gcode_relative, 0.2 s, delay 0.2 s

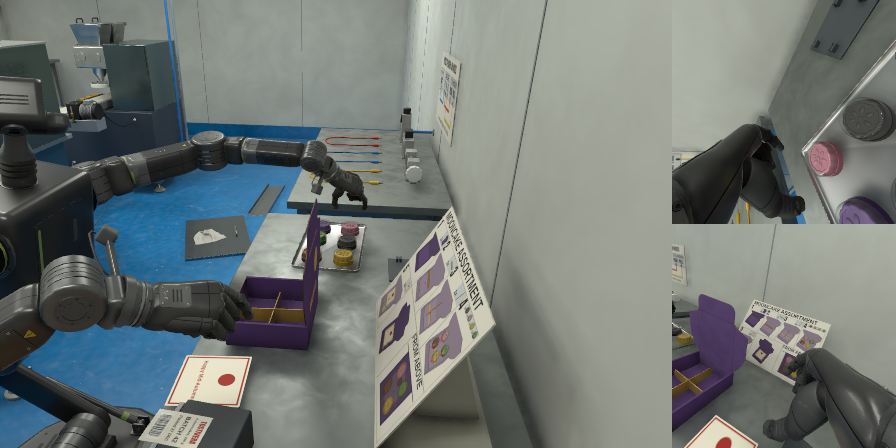R 562 -288 212, 18 49 -85, 93 19 31, 48, tips 15 4 125, 15 90 126, 6 44 74, -10 41 66, -21 39 60. L 716 501 86, 0 47 -88, -100 0 0, 48, tips 15 -3 124, 15 -90 125, 6 -43 74, -10 -40 66, -22 -39 60. Base. Camera 782 -867 656, -7 91 -42, 100 9 2

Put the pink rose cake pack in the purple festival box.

T1 G91 G1 X0.0 Y0.0 Z0.0 A0.0 B0.0 C0.0 S48.0
T2 G91 G1 X0.0 Y0.0 Z0.0 A0.0 B0.0 C0.0 S48.2
